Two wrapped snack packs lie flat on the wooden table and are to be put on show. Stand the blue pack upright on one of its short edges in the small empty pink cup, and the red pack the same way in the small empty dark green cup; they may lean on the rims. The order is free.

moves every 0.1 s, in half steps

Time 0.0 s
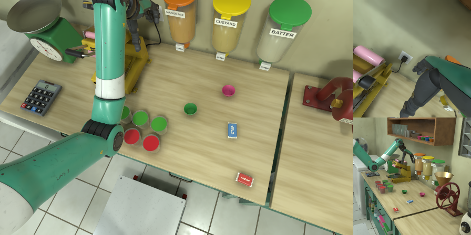C567 R459638393500600500534500594119t521486652i530630654m506630655

hold
Ri499500500m500498500
Ri497500500m500476498
Ri494500500m501446482
Ri493500499m502433454
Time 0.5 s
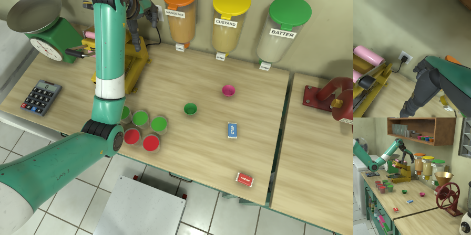C567 R459638393500600500534500594110t521486652i527630653m506604651

Rm502450448
Rm502478462
hold
Rm501498492
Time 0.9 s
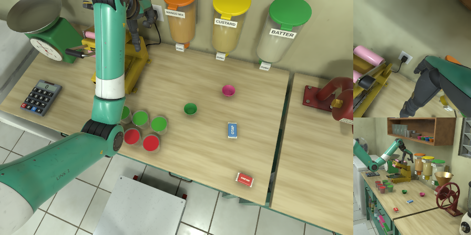C567 R459638393500600500534500594083t521486652i522625654m508555598

Ri499499500m500499494
R501500486498502499500t500506501i499494500
R501502466497506498500t500511501i500489500
R507506443495510496500t500513501i500491499
